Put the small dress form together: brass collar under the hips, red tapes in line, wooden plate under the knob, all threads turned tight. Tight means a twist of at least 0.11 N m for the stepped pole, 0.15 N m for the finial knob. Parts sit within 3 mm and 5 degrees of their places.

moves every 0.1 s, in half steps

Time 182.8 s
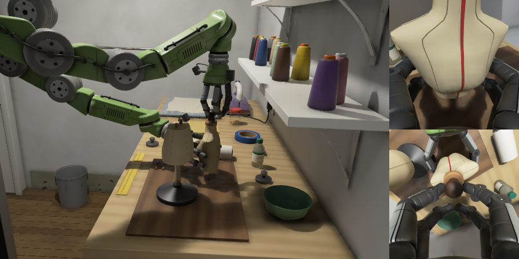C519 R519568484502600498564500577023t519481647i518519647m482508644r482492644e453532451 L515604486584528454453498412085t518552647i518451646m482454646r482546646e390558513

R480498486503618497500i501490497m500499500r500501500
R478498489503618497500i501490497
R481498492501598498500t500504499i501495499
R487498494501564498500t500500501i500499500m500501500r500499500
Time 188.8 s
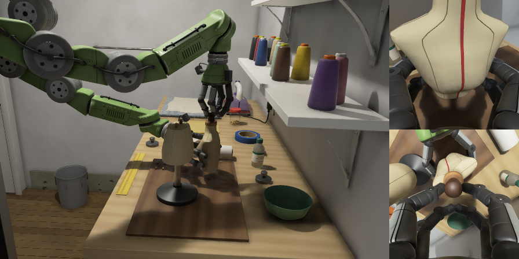C519 R518567483502600498579500562021t518481647i518518647m482508642r482494642e453533451 L515604486584528454453499412085t518552647i518451647m482454646r482546646e390558513

R479498488503620497500
R479498491503600497500t500506498i500492497m500499499r500501499
R484498494501564498500t500499500i500499500m500500501r500501500
R491498498500528500500i500501500m500501500r500499500
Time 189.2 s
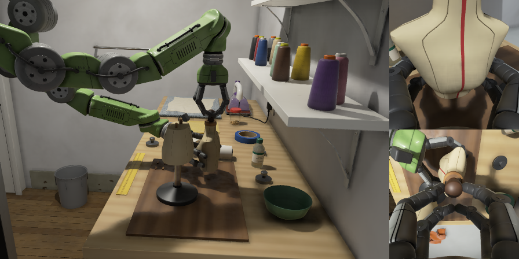C519 R515567482503600498600497501022t518481647i518519647m482508642r482494642e450534449 L515604485584528454453499412085t518553647i518451646m482454646r482546646e390558513

R497500497500504500500t500499500i500501500m500502500r500498500
R501500498499468502500t500499500i500502500m500502500r500497500
R508498499499422502500t500498500i500503500m500503500r500497500
R513496503499392502500t500493499i500506500m500511502r500487502
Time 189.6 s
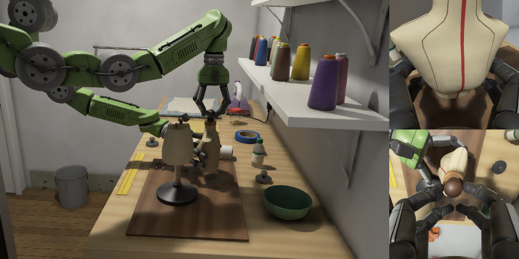C519 R515568482502600498599498510027t518478647i518521647m482510643r482492643e450532450 L515604486585528454453499412085t518552647i518451646m482454646r482546646e390558513

R513498506497384503500t500494499m500513503r500486503
R508498509497382503500t500498500m500512503r500487503
R507498514499382502500
R504498514499382502500t500502500m500504501r500496501
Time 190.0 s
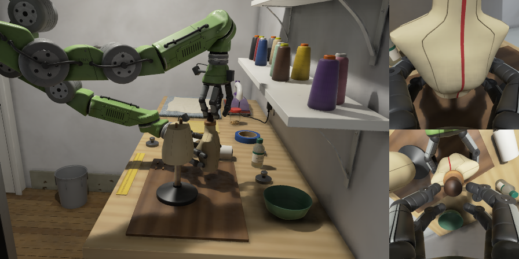C519 R519568484502600498549501587037t518473647i518526647m482523646r482477646e452527451 L515604486585528454453499412085t518552647i518451646m482454646r482546647e390558513

R500498516499382502500
R496498517499382502500r500498501
R493496518499382502500
R489498514499382502500
